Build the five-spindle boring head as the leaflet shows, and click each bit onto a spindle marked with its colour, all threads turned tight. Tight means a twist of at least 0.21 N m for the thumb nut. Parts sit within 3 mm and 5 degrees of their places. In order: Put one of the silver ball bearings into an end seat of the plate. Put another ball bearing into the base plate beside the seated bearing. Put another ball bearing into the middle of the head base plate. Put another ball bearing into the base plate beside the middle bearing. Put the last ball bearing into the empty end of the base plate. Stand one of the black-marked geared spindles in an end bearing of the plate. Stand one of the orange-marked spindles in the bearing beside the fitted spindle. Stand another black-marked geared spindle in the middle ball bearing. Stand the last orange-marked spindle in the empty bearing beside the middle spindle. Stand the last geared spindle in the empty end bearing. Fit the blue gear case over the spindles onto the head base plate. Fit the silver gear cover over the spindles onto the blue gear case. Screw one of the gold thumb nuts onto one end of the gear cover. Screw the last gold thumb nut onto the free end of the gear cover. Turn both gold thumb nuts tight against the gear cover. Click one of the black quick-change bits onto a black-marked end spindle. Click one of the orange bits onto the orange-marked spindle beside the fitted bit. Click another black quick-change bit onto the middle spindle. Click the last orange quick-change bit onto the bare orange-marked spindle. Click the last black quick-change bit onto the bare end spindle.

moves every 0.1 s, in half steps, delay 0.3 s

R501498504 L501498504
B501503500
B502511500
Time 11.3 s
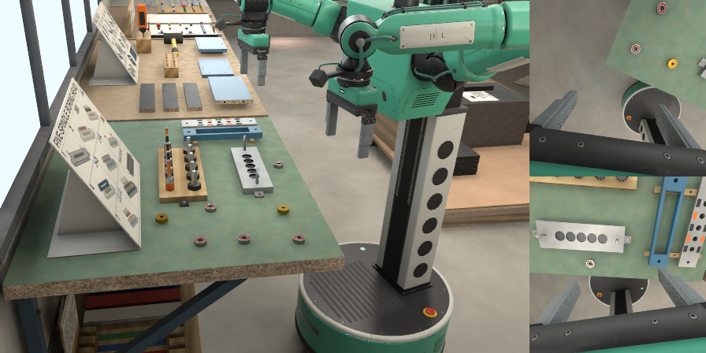C527 R494607616500600500458500591110e476554707 L545606499501600500458500591110e638540497

R501500499 L501498499 B504521500
B506531500
B508540500
B510548500
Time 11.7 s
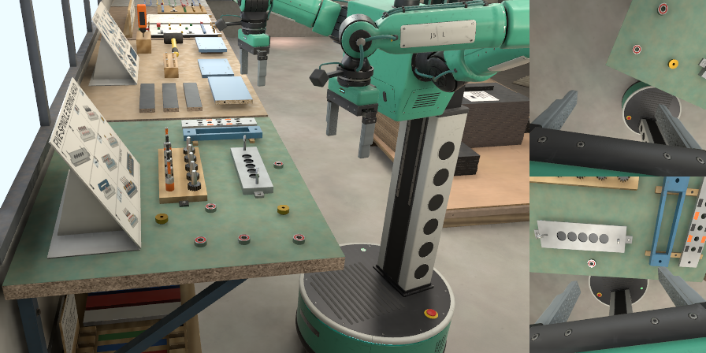C527 R494607614500600499458501591110e477554705 L545605497501600500458501591110e638540495

B512555499
B513560499
B513563500
B513564500
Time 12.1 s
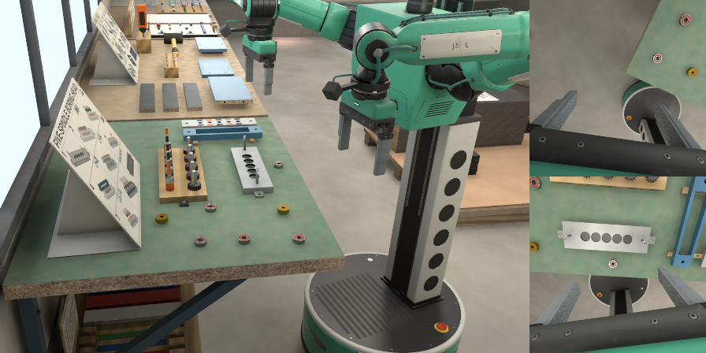C527 R499607591500600500458500591110e482554682 L551606474501600500458500591110e643540472

B513564500
B512562500
B511558500
B511553500
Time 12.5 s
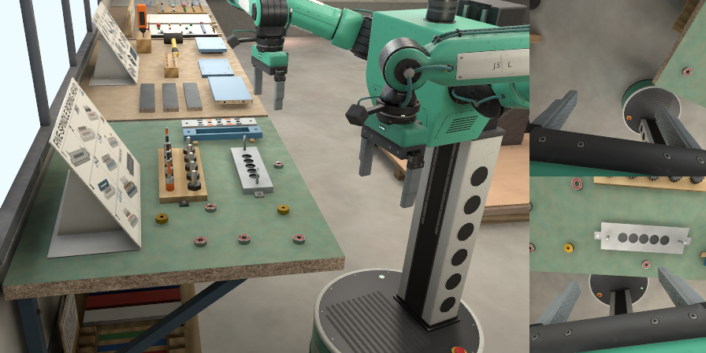C527 R505607566500600500458500591110e488554661 L556606449501600500458500591110e648540451

B510546500
B508538500
B506529500
B504519500
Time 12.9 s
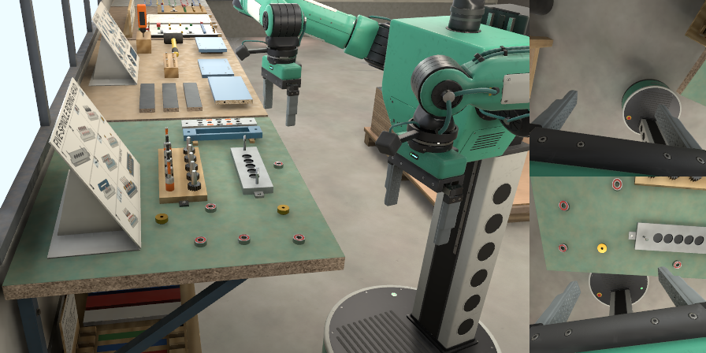C527 R512607541500600500458500591110e494554635 L563606425501600500458500591110e655540426

B502509500
hold
hold
hold
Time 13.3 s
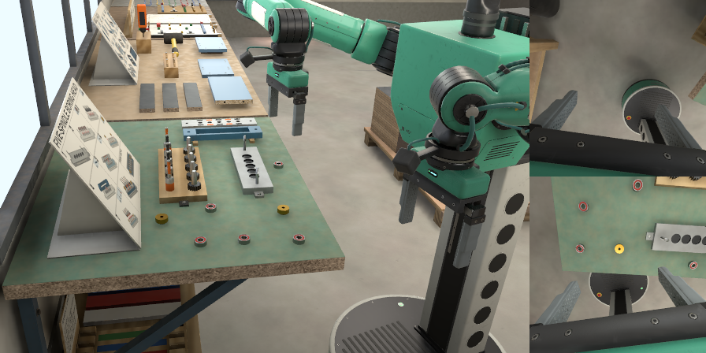C527 R514607530500600500458500591110e497554622 L565606413501600501458500591110e658539412

hold
hold
hold
R501498504
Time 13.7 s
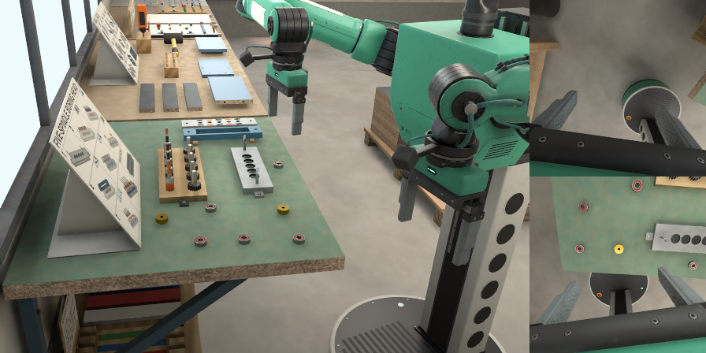C527 R514607530500600500458500591110e497554621 L565606414501600500458500591110e658540412

hold
hold
R502504511500506500497
R502510523500516500490
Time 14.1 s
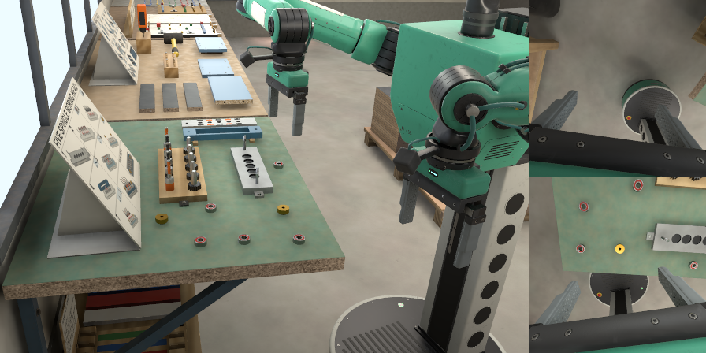C527 R514607530500600500458500591110e497554621 L565606414501600500458500591110e658540412

R499518535500526500500
R500524545500532500492
R501526550500536500500
R503526551500538500493
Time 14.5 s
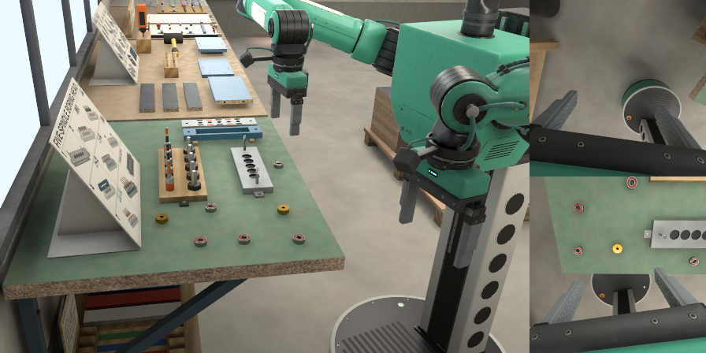C527 R514608533500600500466500594100e497554623 L565606413501600500458500591110e658540412

R503528551500538500500
R503528551500536500492e509508549
R500526551500536500500
R500526551500538500493
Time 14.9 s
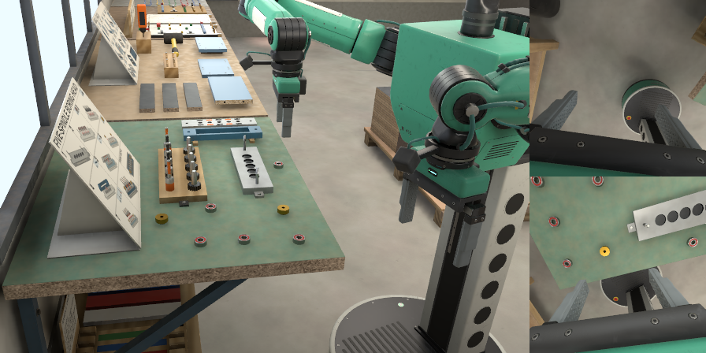C527 R514615544500600500493500600085e498557633 L565606414501600500458500591110e658540412

R503528551500538500500
R501528550500536500492
R501528550500536500500
R503528551500538500492
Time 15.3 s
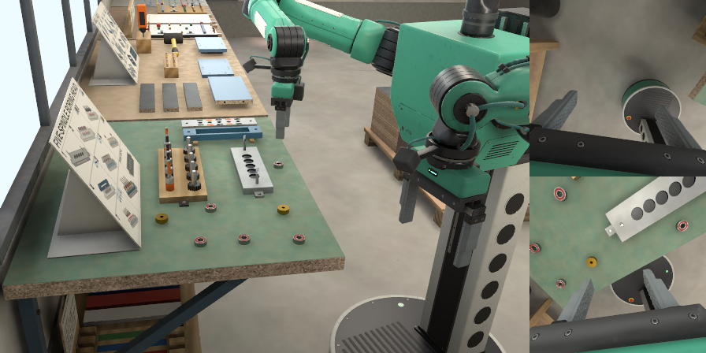C527 R514621554500600500522500598070e500559645 L565606414501600500458500591110e658540412

R503526551500538500500
R501528550501536501493e519514545
R501528550501536501500e520516544
R501528550500538500496e524516548
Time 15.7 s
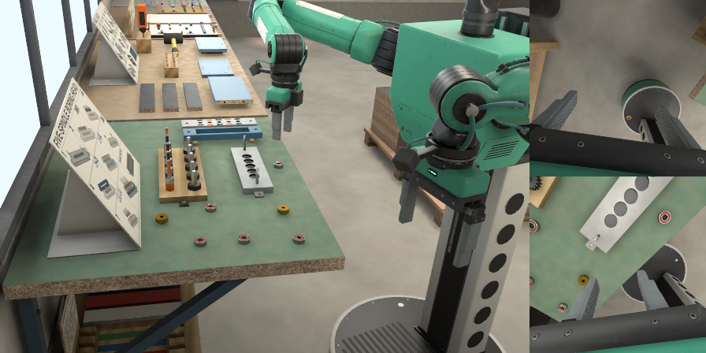C527 R515628565500600500549500587054e504564656 L565606414501600500458500591110e658540412

R503530551500538500500
R501530550500536500500
R501532550500536500500
R501534550500538500500
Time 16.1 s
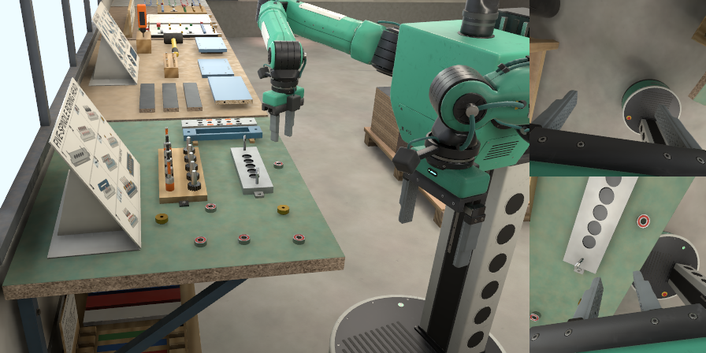C527 R515634576500600500572500570043e509567666 L565606414501600500458500591110e658540412

R501536550500538500500
R501540550500536500500
R503546548500536500500
R503552546500534500500
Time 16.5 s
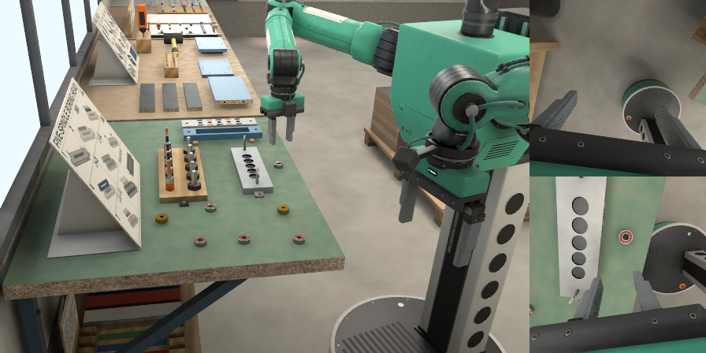C527 R515642587500600500589500546043e516573677 L565606414501600500458500591110e658540412

R501550531501522501500
R502540514501510501500
R503522506500504500500
R501506501
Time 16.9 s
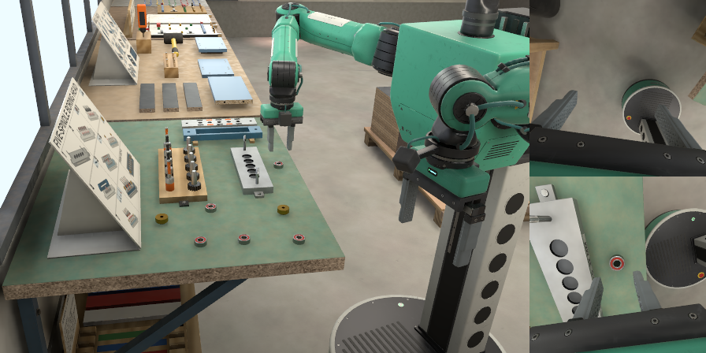C527 R515653597500600500598500522043e524579687 L565606414501600500458500591110e658540412

R501498501500500500500
hold
hold
hold
hold
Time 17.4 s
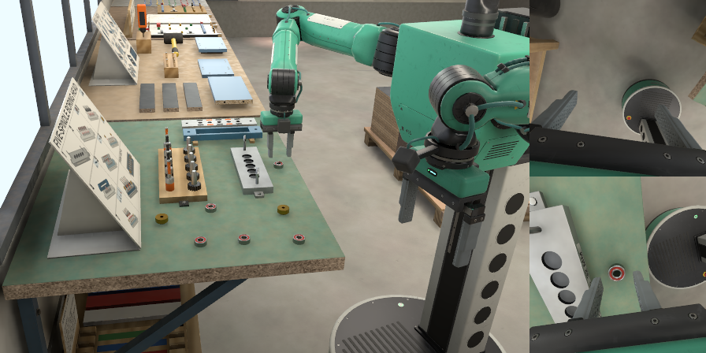C527 R515657598500600500598500519043e525581688 L565606414501600500458500591110e658540412

R503498500
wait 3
R500514500
R499530499e488498489
R499532499
R500526500
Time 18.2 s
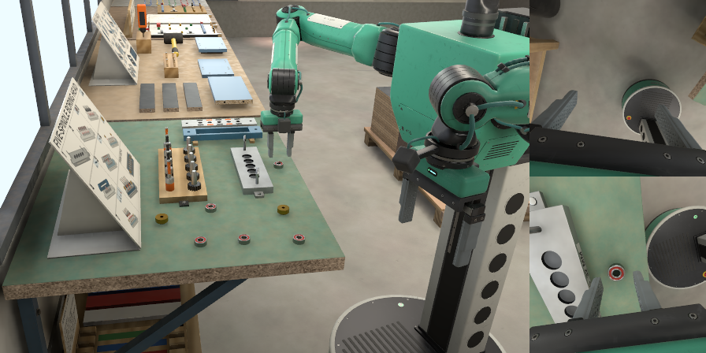C527 R515657598500600500598500519043e524581688 L565606414501600500458500591110e658540412

R503516503
hold
hold
R501498499500500500460
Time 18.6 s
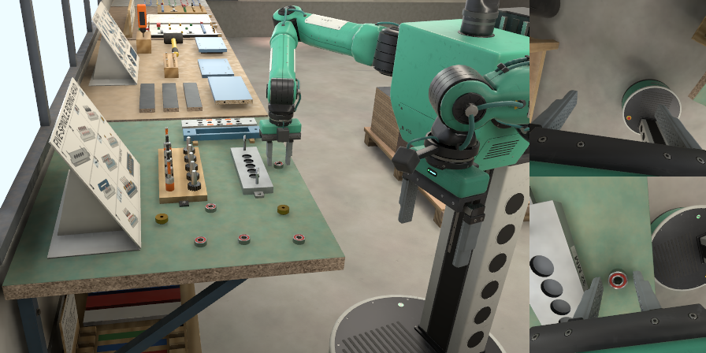C527 R515664597500600500598500519043e522582686 L565606414501600500458500591110e658539412

R501498499500500500460
R501498501500500500462
hold
R501496501
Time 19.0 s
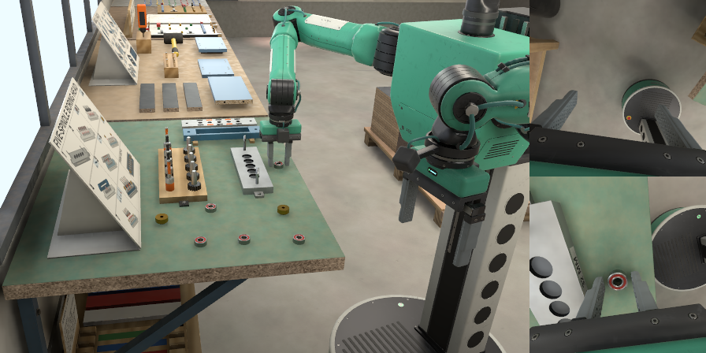C527 R515664597500600500598500519028e522582686 L565606414501600500458500591110e658539412

R499482501
R494466503
R471454507
R445448514
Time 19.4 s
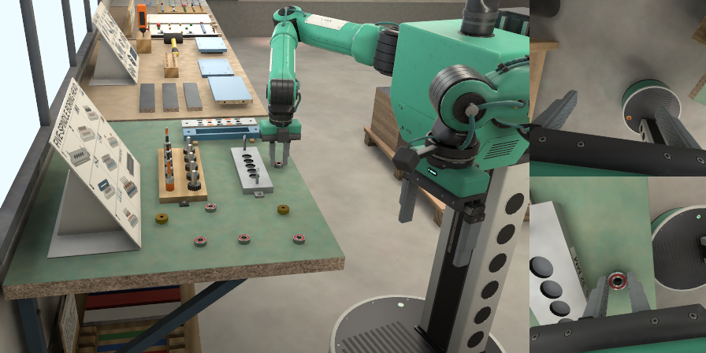C527 R515663597500600500598500519026e523582686 L565606414501600500458500591110e658539412

R427452520
R420462521
R430480517
R447498513
